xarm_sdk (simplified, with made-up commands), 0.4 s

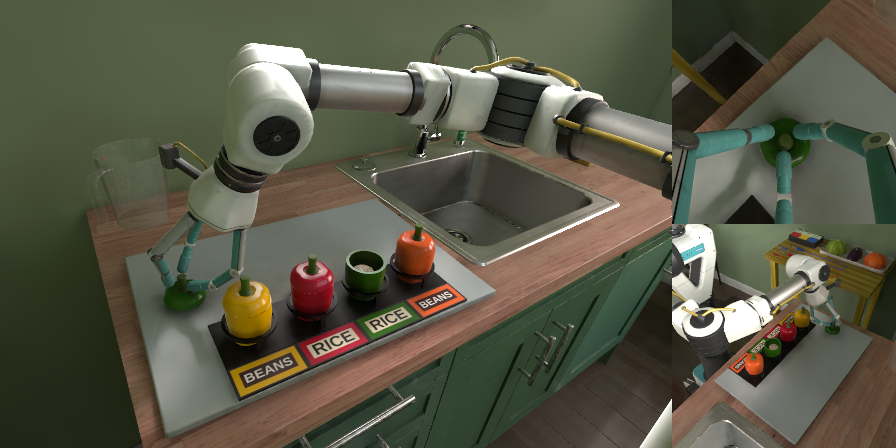R 541 255 59, 33 35 -87, 33 -91 -24, 22, tips 0 -17 199, 15 9 199, -15 9 199. Camera 54 297 444, 73 -43 -53, -48 -88 6
arm.set_servo_cartesian([541.3, 255.4, 59.4, -164.5, -24.9, 13.4])
arm.set_gripper_position(107)
arm.move_thumb(0.0, -17.4, 199.3)
arm.move_index(14.9, 8.6, 199.4)
arm.move_middle(-15.2, 8.5, 198.9)

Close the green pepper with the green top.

arm.set_servo_cartesian([541.4, 255.2, 59.0, -164.6, -24.9, 13.5])
arm.set_gripper_position(67)
arm.move_thumb(0.0, -13.4, 199.2)
arm.move_index(10.9, 6.6, 199.4)
arm.move_middle(-12.2, 6.5, 198.9)
